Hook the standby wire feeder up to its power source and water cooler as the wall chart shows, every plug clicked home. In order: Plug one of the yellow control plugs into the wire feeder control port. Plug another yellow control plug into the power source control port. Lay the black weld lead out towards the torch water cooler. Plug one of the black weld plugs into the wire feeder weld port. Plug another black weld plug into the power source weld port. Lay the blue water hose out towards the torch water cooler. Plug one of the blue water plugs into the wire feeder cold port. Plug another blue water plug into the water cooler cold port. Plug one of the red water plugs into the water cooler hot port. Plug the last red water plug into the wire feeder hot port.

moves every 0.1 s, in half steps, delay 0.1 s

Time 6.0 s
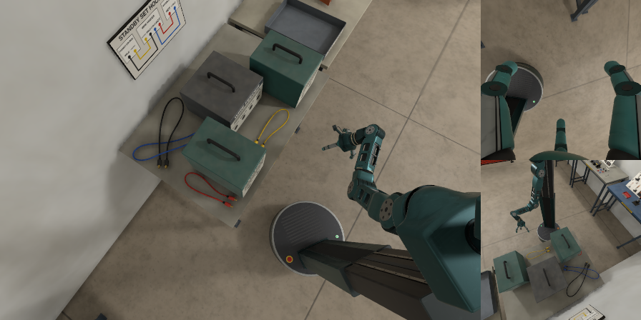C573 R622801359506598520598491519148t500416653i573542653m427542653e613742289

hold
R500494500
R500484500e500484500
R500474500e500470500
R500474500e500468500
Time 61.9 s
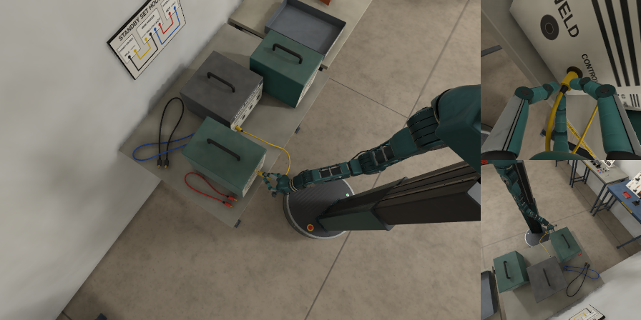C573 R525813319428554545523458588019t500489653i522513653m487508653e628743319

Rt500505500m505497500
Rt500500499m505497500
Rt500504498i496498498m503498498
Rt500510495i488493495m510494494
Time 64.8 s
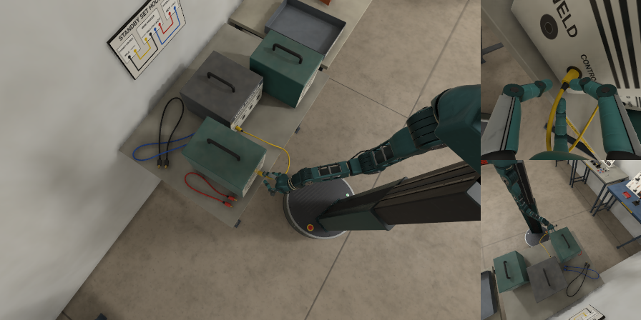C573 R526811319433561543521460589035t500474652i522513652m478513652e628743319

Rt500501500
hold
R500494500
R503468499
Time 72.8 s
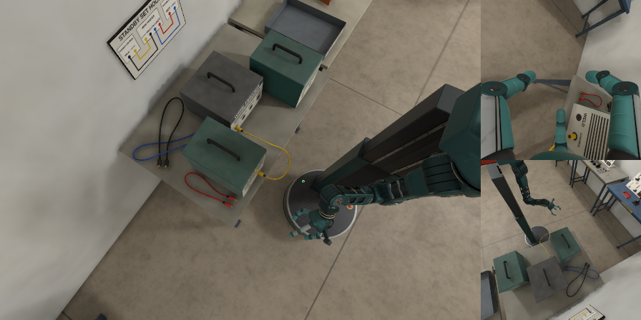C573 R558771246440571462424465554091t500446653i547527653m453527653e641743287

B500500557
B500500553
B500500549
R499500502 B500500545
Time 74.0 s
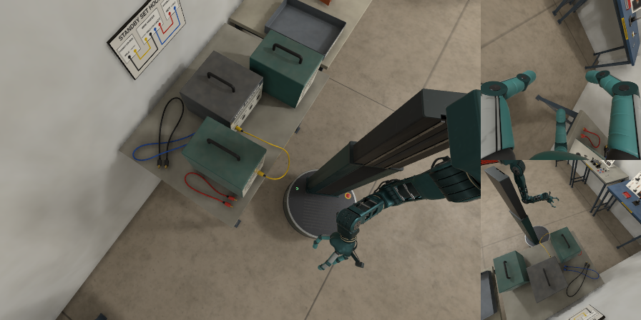C573 R579771224455571446411465528091t500446653i547527653m453527653e646743287

B501500501
B504500497
R498500499 B507499493
B511499490
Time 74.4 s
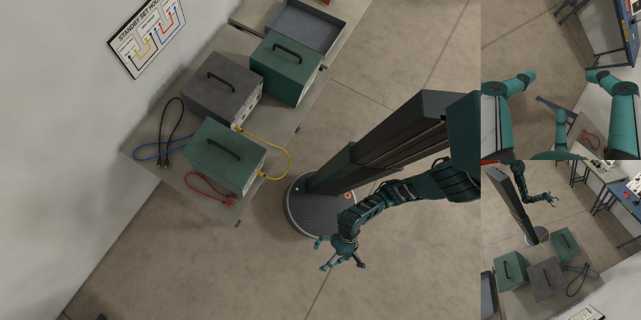C573 R579770223455571446411465529091t500446653i547527653m453527653e646743286

B514499487
B518499485
B521499482
R500500500 B525499480
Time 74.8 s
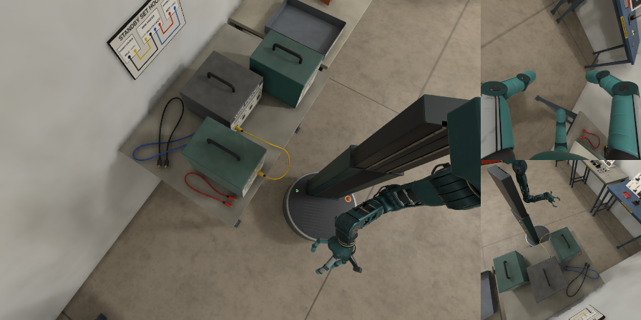C573 R574771219452571448412465533091t500446653i547527653m453527653e644743279

B528499477
B531499474
B535499471
B538499468
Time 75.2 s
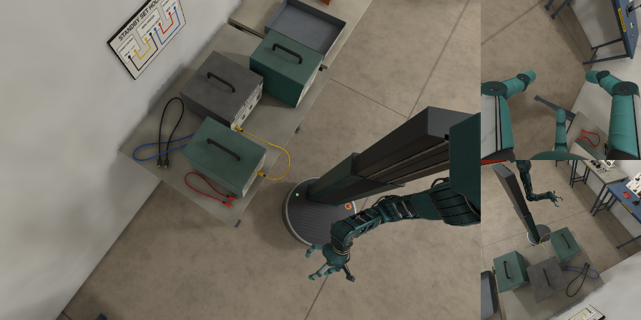C573 R566770213449571452415465538091t500446653i547527653m453527653e640743266

R498502499 B541498464
B544498461
B547498460
B550498458
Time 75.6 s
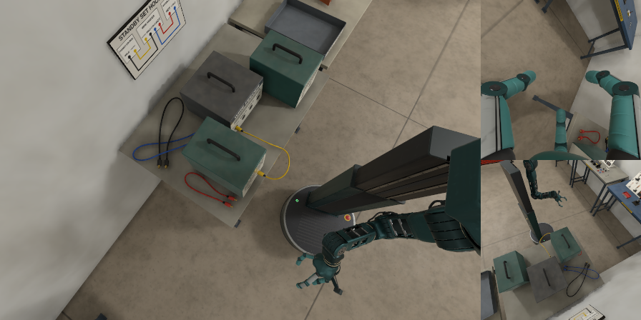C573 R552771203443571458420465549091t500446653i547527653m453527653e632743249

B553497453
B555497451
R498500499 B558497450
B560497449
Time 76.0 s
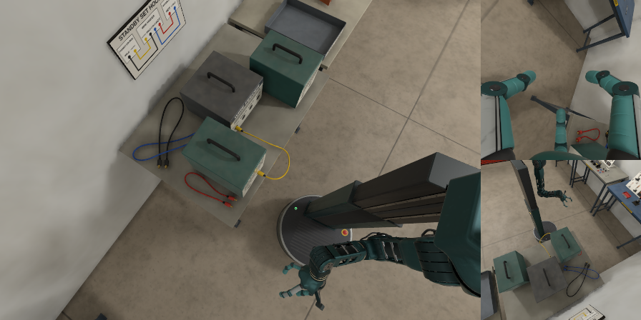C573 R537771195439571466427465558091t500446653i547527653m453527653e620743228

B562497445
B564496443
B567496441
B569496440
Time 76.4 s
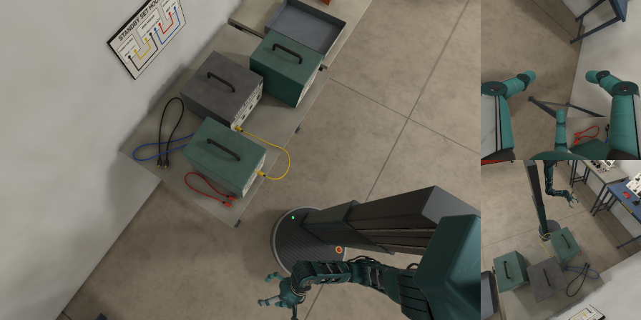C573 R515771188434571476437465569091t500446653i547527653m453527653e602743206

B571496439
B572495437
B573495435
B575495435
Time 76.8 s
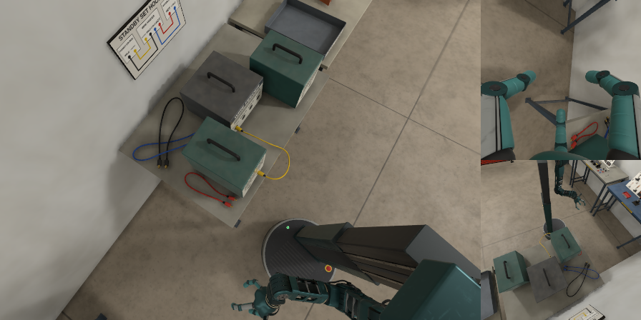C573 R489771184430571489451465580091t500446653i547527653m453527653e578743186

B576495435
B577495433
B578495433
B579495433
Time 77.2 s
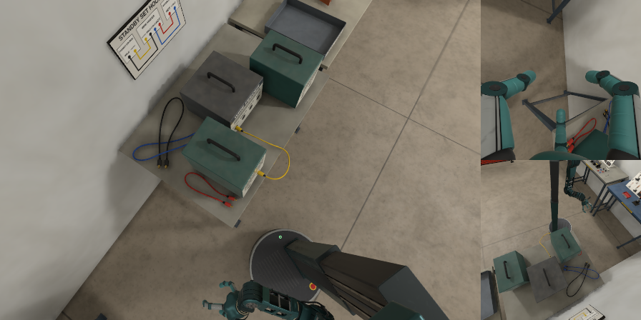C573 R461771185430571503468465588091t500446653i547527653m453527653e549743169

B579495431
B579494430
B580494431
B580495433
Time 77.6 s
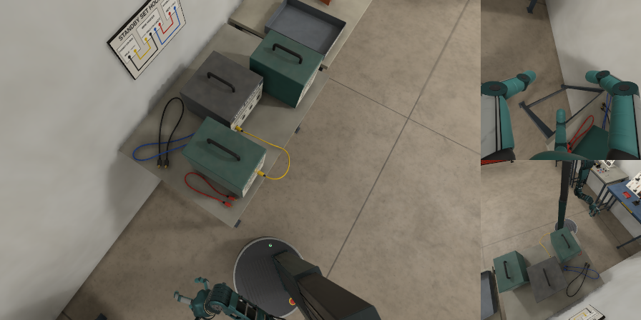C573 R433771192432571517487465593091t500446653i547527653m453527653e515743159

B580495433
B579495431
B579495431
B579495433
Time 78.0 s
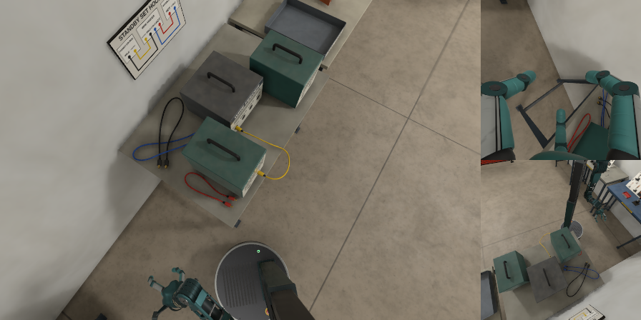C573 R407771205437571531506465593091t500446653i547527653m453527653e480743155

B578495433
B577495434
B576495435
B575495436
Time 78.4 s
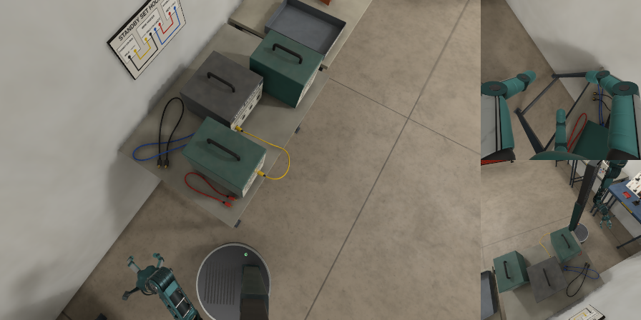C573 R384771222444571543524465590091t500446653i547527653m453527653e447743159

R501500503 B573496437
B572496439
B571496440
B569496441
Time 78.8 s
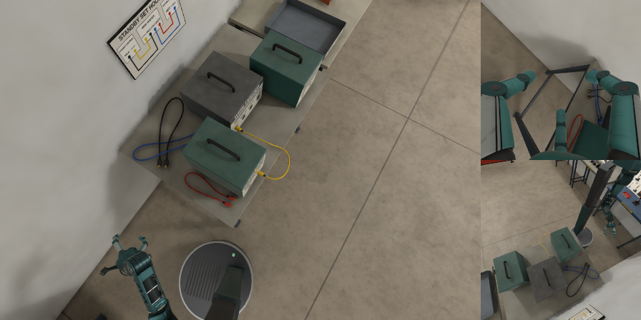C573 R367771242453571553541465584091t500446653i547527653m453527653e416743168

B566496443
B564496445
B563497447
B561497450
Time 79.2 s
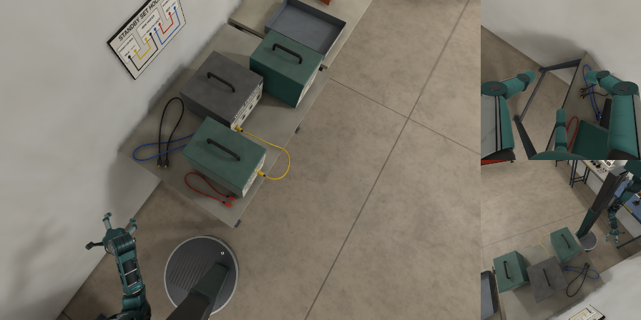C573 R353771266464571561556465575091t500446653i547527653m453527653e391743182

B558497451
B555497453
B552498456
B550498459
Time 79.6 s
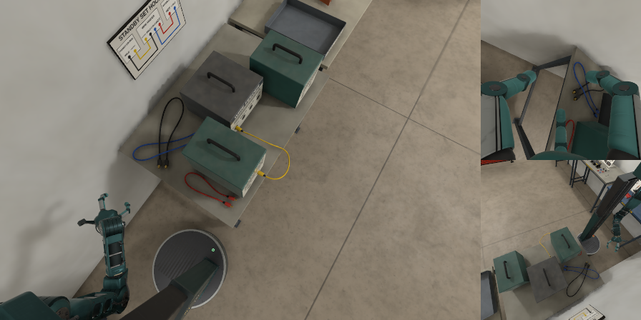C573 R347771283472571565565465567091t500446653i547527653m453527653e371743196

B547498461
B544499463
B541499467
B538499468
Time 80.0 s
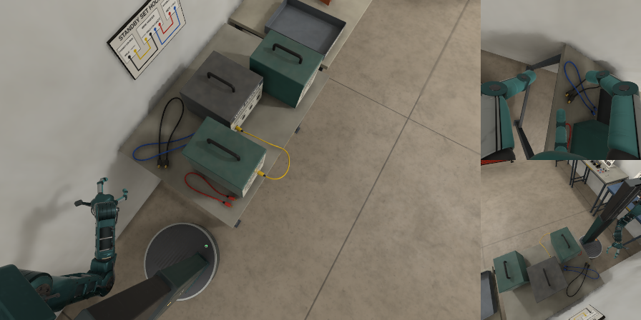C573 R342771299480571567573465559091t500446653i547527653m453527653e357743210

B535499470
B531499474
B528499477
B525500480
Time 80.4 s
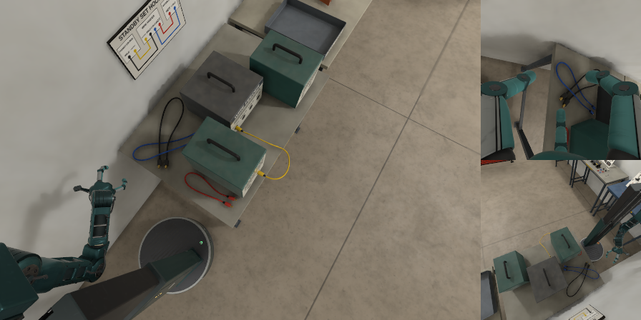C573 R341771313487571569578465551091t500446653i547527653m453527653e348743221

B522500483
R498500499 B518500485
B514500486
B511500490
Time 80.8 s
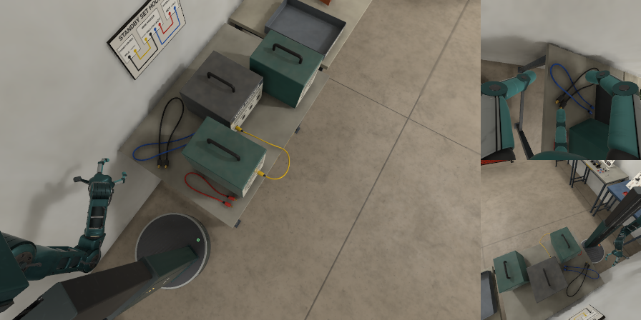C573 R340771320490571570580465548091t500446653i547527653m453527653e343743227

R502498496 B507500492
B504500495
hold
hold
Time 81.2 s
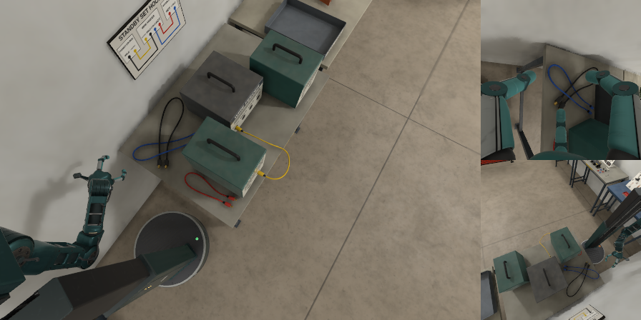C573 R339771321490571570581465547091t500446653i547527653m453527653e341743229

B500500500
R500504500
R500514500e500514500
R500530500e500532500
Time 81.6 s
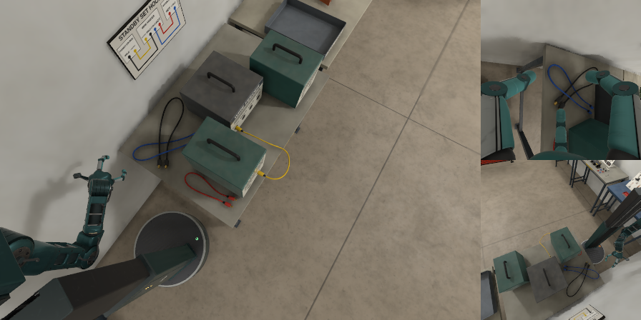C573 R340771321490571570581465547091t500446653i547527653m453527653e341744229

R500544500e500544500
R500552500e499544497
R500552500e499542497
R500546500e501542498
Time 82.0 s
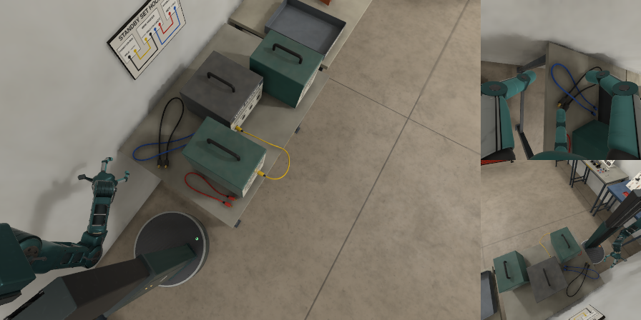C573 R340781321490571570581465547091t500446653i547527653m453527653e341753228

R500542500e500542500
R500542500e500542500
R500540500e500542500
R500542500e500542500
